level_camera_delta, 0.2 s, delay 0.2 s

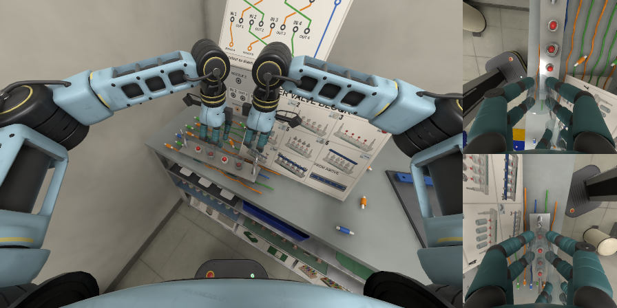R 78 360 321, 0 100 0, -42 0 -91, 16, tips 19 -16 131, 19 17 130, -19 16 130, -19 -16 131. L -43 360 340, 0 100 0, 43 0 90, 16, tips 19 16 130, 19 -16 130, -19 -16 131, -19 17 130. Base. Head 0 52. Camera 553, 0 79 61, 100 0 0

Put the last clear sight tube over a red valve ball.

R442500526500500500485t500505498i501490497m501491497r501510496 L447500545500500500484t500495498i500508497m500509497r500492497 B500500500
